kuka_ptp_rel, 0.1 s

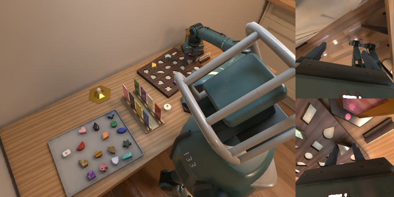R joints 102 130 -107 79 84 -80 23, 52 -717 39, 1 0 -100, -95 -31 -1, 44. L joints 5 104 9 127 110 -93 38, 311 362 233, 0 0 -100, 0 -100 0, 110. Torso joints 425. Base. Camera 208 295 922, 6 -62 -78, -99 -10 0

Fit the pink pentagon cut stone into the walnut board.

R: PTP_REL {A1 -1.48, A2 0.36, A3 2.77, A4 1.64, A5 0.45, A6 -1.82, A7 0.66}
L: PTP_REL {A1 -0.10, A2 0.06, A3 0.06, A4 -0.01, A5 0.02, A6 0.06, A7 0.00}
